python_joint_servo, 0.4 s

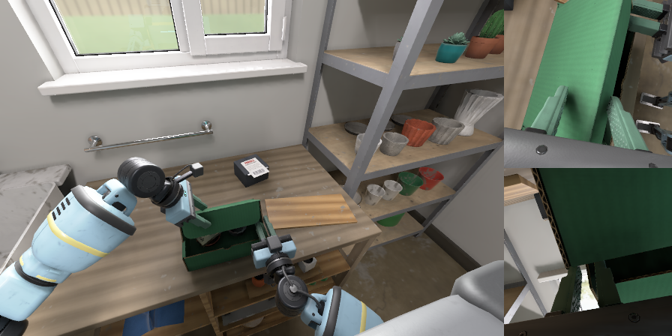R joints 23 25 -42 106 -72 -45 91, 515 -163 110, 100 0 3, 0 100 0, 17. L joints 77 17 -56 86 68 -81 -35, 541 -2 171, 9 -48 -87, -100 -2 -9, 49. Torso joints 459. Base. Camera 163 -25 627, 74 -23 -63, -29 -96 0
right.servo_j([0.395, 0.430, -0.741, 1.850, -1.257, -0.786, 1.586])
right.gripper.move(0.017)
left.servo_j([1.348, 0.295, -0.978, 1.505, 1.182, -1.419, -0.607])
left.gripper.move(0.049)
torso.move(0.459)
base.move(0.000, 0.000, 0.000)

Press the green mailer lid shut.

right.servo_j([0.324, 0.570, -0.714, 1.971, -1.203, -0.784, 1.483])
left.servo_j([1.344, 0.296, -0.982, 1.504, 1.170, -1.412, -0.604])
left.gripper.move(0.048)
